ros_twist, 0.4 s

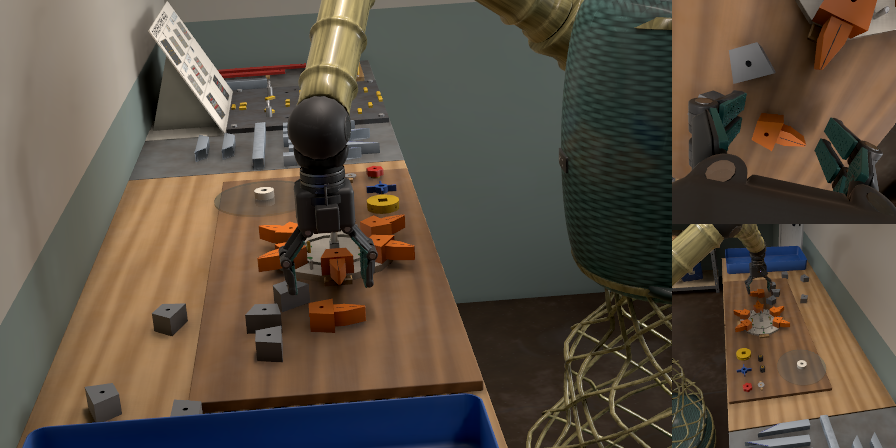R 600 297 72, 0 0 -100, -99 -11 0, 97. Camera 557 1701 704, 2 -93 -36, -100 0 -6

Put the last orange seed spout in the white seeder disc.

twist: {linear: {x: -0.021, y: 0.041, z: -0.018}, angular: {x: -0.01, y: 0.01, z: -0.13}}
gripper: {position: 0.097}
